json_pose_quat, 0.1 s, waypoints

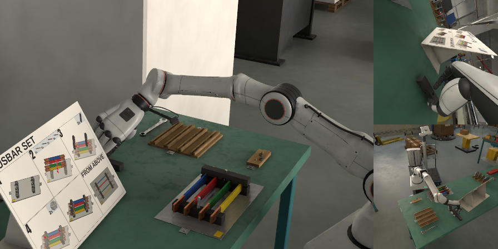R 830 370 891, 46 27 -84, -36 93 9, 19, tips 21 38 177, 22 95 178, 9 62 106, -14 57 94, -30 55 85. Base. Camera -545 1387 1772, 64 -65 -41, -70 -72 4
{"arm": {"position": [0.830, 0.370, 0.891], "rotation": [0.262, -0.166, 0.946, 0.095], "gripper": 0.019, "thumb": [0.021, 0.038, 0.177], "index": [0.022, 0.095, 0.178], "middle": [0.009, 0.062, 0.106], "ring": [-0.014, 0.057, 0.094], "little": [-0.030, 0.055, 0.085]}, "base": [0.000, 0.000, 0.000]}

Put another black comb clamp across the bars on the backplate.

{"arm": {"position": [0.830, 0.370, 0.883], "thumb": [0.022, 0.038, 0.177]}}
